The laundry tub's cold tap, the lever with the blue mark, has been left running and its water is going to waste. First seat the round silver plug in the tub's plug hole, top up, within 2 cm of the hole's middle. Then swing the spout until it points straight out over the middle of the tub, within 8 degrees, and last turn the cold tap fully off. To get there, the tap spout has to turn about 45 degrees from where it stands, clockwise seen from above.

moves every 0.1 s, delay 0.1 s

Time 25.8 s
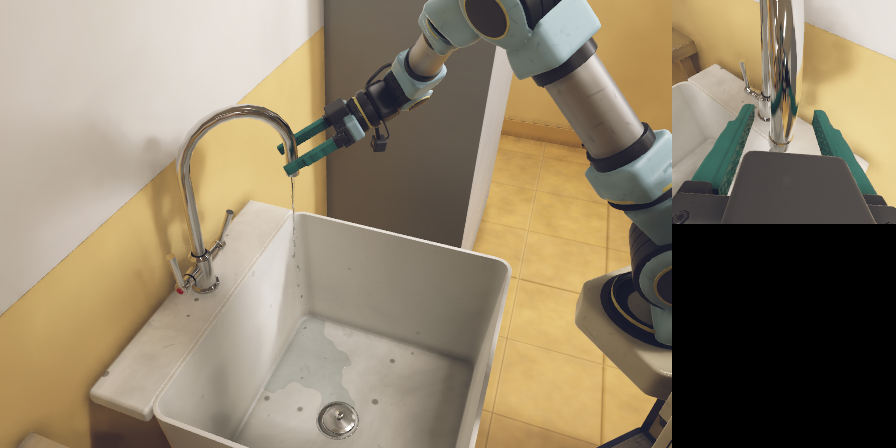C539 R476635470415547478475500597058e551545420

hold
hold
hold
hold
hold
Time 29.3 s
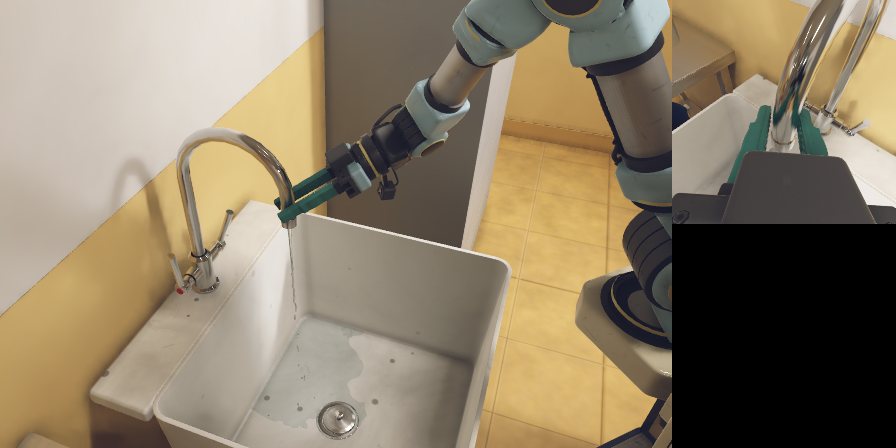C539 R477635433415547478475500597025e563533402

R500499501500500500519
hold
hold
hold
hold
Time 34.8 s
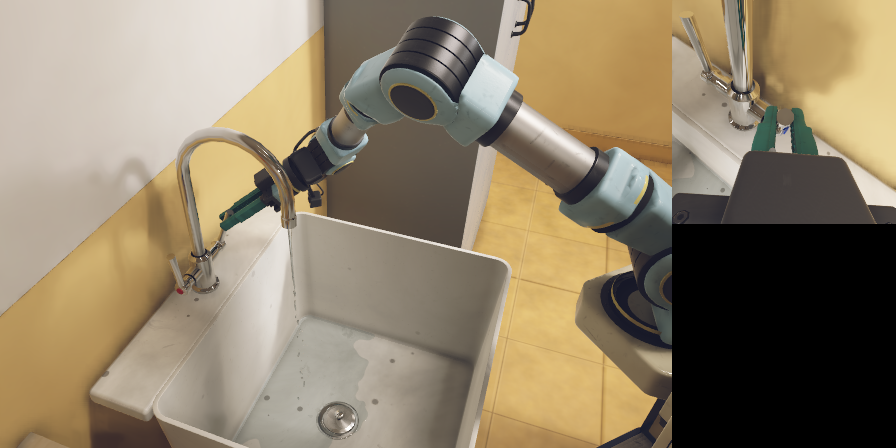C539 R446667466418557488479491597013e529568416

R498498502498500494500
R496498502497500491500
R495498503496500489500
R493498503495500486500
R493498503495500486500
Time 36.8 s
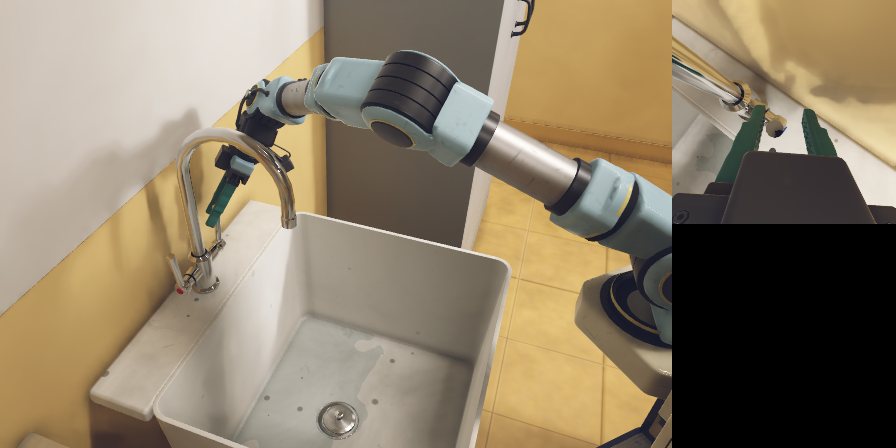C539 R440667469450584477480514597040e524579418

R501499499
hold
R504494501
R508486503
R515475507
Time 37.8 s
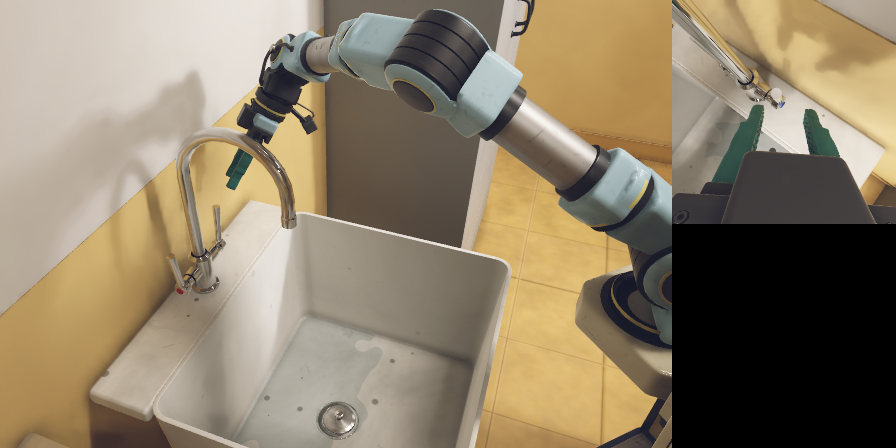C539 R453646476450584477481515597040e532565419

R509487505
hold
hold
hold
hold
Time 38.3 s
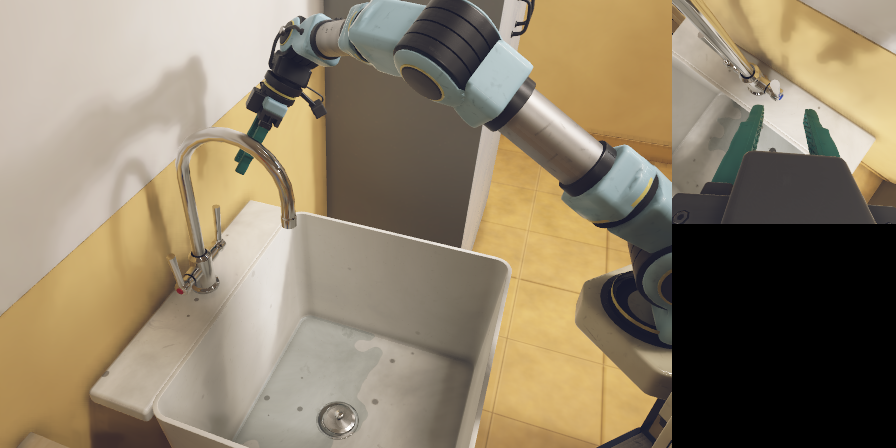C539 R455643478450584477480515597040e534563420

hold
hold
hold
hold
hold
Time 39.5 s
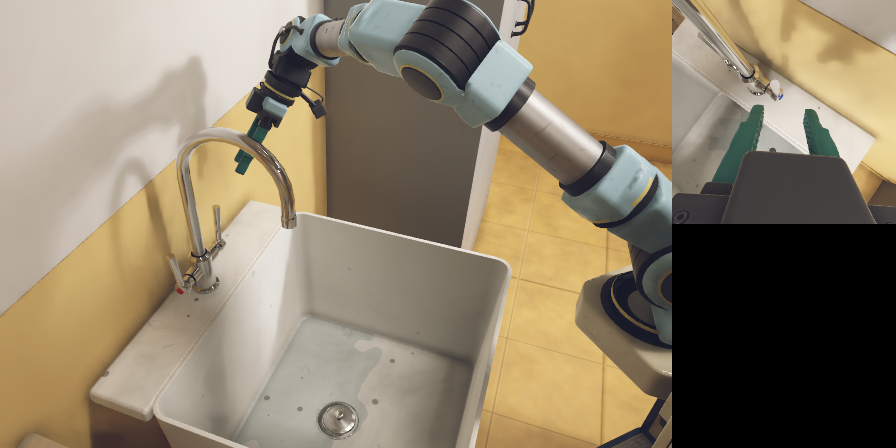C539 R455643478450584477480515597040e534563420

done
